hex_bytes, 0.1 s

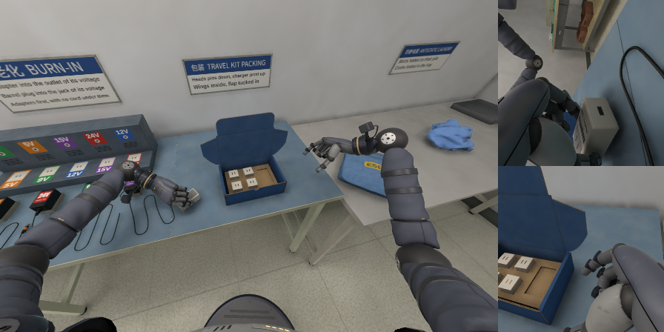R 231 420 436, -64 74 -18, -26 0 96, 50, tips 15 2 125, 15 92 126, 7 43 74, -10 41 66, -21 39 60. L -238 554 360, 61 72 34, -61 15 77, 28, tips 15 -14 124, 16 -70 125, 6 -44 72, -10 -40 64, -21 -39 58. Head 1 46. Camera 588, 0 72 70, 100 0 0

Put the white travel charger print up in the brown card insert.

8008008008008008007AE8008008008008008008008008008008008008008008007167AB7F977C7E3775DCE8037ED7F58078217FE8008007F08008017F17FF7F37F1800800
